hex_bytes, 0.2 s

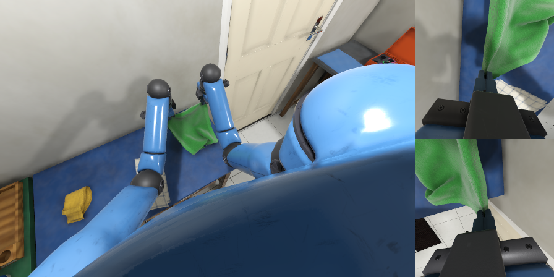R -19 623 545, -13 96 26, -48 -29 83, 5. L -192 623 447, -11 98 19, 49 22 -85, 4. Base. Camera 1613, 0 88 47, 100 0 0

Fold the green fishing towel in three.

7BA97864D6EF7D67F9FFF82F69663488D7FC805FFF800800800
